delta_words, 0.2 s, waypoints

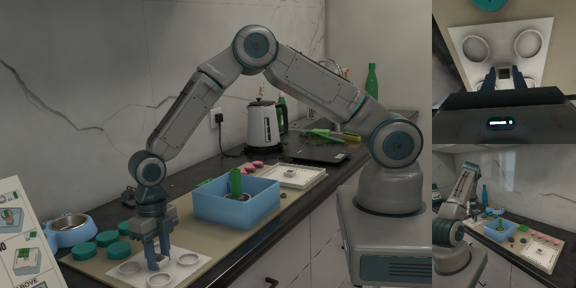R -166 481 838, 1 100 0, 59 -1 80, 33. Base. Camera 506, -2 25 97, 100 7 0

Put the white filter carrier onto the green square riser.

R right 5 up 31 away 7 tipaway 0 close 13 B500500500
